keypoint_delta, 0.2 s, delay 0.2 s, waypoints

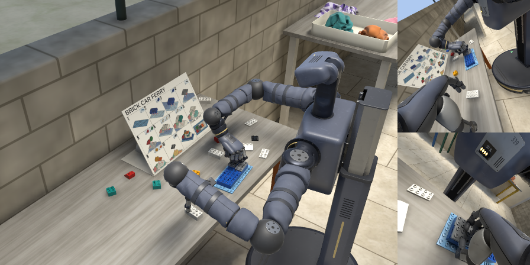R 153 1140 1420, 2 100 -2, 82 -3 -58, 10, tips 17 29 107, 18 64 108, 6 44 67, -10 42 60, -21 40 54. L -22 1014 1059, 0 100 0, -28 0 -96, 76, tips 15 -1 124, 24 -93 125, 6 -93 125, -10 -40 66, -21 -39 60. Base. Camera 1177, 0 57 82, 100 0 0

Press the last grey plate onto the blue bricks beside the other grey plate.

R502504501504500495496500500t500501499i500496498m500500500r500500499l500500500 L500499500501501505498501497t500501500i500500500m500500500r500500499l499500500 B500500499
